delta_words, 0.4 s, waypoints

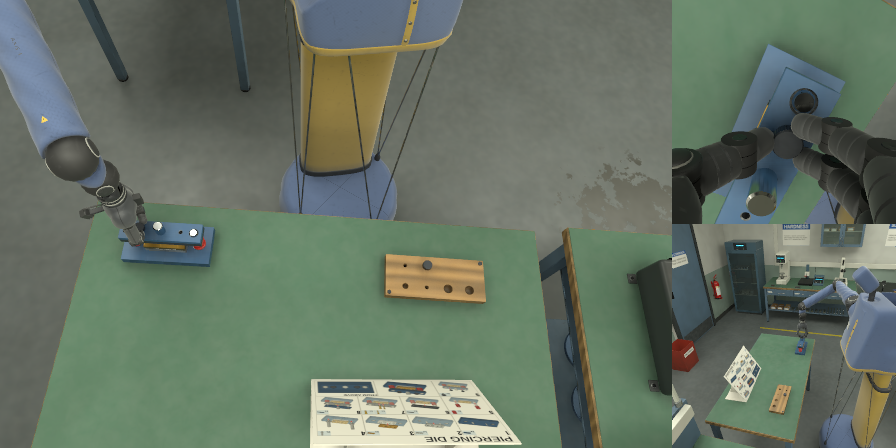R -423 1188 498, 0 100 1, -33 -1 94, 13, tips 0 -19 176, 15 15 177, -15 19 177. Base. Camera 1323, 7 91 40, 100 -7 0

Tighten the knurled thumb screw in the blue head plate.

R left 2 cw 30 close 13t500525488i500484493m500479491 B500500500
